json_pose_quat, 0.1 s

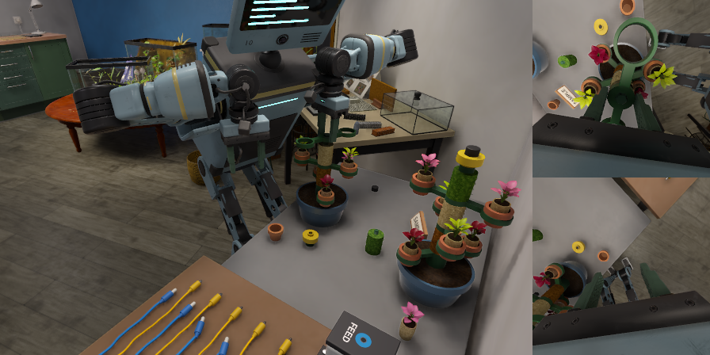R 382 -257 988, 1 0 -100, -32 -95 0, 63. L 379 29 996, 0 0 -100, -99 13 0, 44. Base. Camera 1002 -637 1373, -71 50 -50, 59 81 -2
{"right": {"position": [0.382, -0.257, 0.988], "rotation": [0.000, -0.987, 0.160, -0.005], "gripper": 0.063}, "left": {"position": [0.379, 0.029, 0.996], "rotation": [0.002, -0.659, 0.752, -0.001], "gripper": 0.044}, "base": [0.000, 0.000, 0.000]}

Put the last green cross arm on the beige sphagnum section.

{"left": {"position": [0.379, 0.029, 0.984], "gripper": 0.036}}
